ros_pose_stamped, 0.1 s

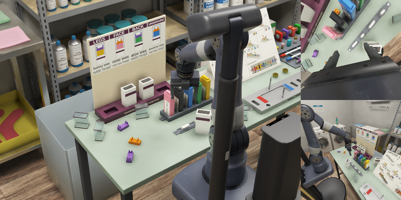R 411 -84 163, 15 -10 -98, -58 -82 -1, 81. Base. Camera -764 875 1245, 67 -45 -59, -57 -82 -2
pose: {position: {x: 0.4112, y: -0.0842, z: 0.1633}, orientation: {x: 0.949, y: -0.301, z: 0.086, w: 0.024}}
gripper: {position: 0.0805}
base: {forward: 0.0000, left: 0.0000, turn_left: 0.000}

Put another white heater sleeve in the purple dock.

pose: {position: {x: 0.3650, y: -0.1106, z: 0.1581}, orientation: {x: 0.930, y: -0.358, z: 0.079, w: 0.032}}
